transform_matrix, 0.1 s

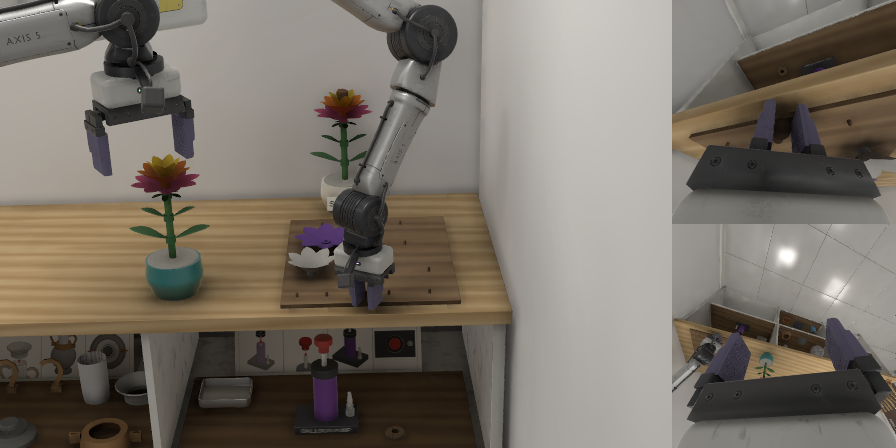R 505 -139 493, 0 0 -100, 0 -100 0, 94. L 199 365 25, -5 9 -99, -87 -49 0, 23. Base. Camera 1715 -580 927, -80 46 -39, 52 86 -3
right matrix: 1.000 0.000 0.001 0.505 0.000 -1.000 0.000 -0.139 0.001 0.000 -1.000 0.493; gripper: 0.094
left matrix: 0.483 -0.874 -0.052 0.199 -0.870 -0.486 0.085 0.365 -0.100 0.004 -0.995 0.025; gripper: 0.023
base: 0.000 0.000 0.000

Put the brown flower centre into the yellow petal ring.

left matrix: 0.484 -0.874 -0.052 0.199 -0.869 -0.487 0.087 0.365 -0.101 0.003 -0.995 0.029; gripper: 0.000
